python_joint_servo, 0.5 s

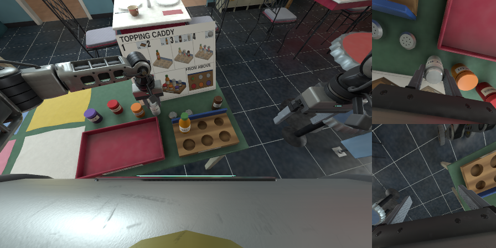R joints 13 91 -21 130 -94 83 -140, 300 -350 191, 0 0 -100, 0 100 0, 110. L joints 68 35 -89 91 -109 79 -109, 454 150 62, 0 0 -100, -23 97 0, 41. Torso joints 476. Base. Head 0 62. Camera 104 0 530, 47 0 -88, 0 -100 0
right.servo_j([0.233, 1.592, -0.364, 2.274, -1.638, 1.457, -2.441])
right.gripper.move(0.110)
left.servo_j([1.182, 0.610, -1.551, 1.583, -1.898, 1.373, -1.904])
left.gripper.move(0.041)
torso.move(0.476)
base.move(0.000, 0.000, 0.000)
head.move(0.000, 1.081)

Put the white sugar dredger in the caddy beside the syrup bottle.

right.servo_j([0.232, 1.594, -0.365, 2.274, -1.637, 1.454, -2.442])
left.servo_j([1.266, 0.626, -1.508, 1.664, -1.831, 1.478, -1.865])
left.gripper.move(0.035)
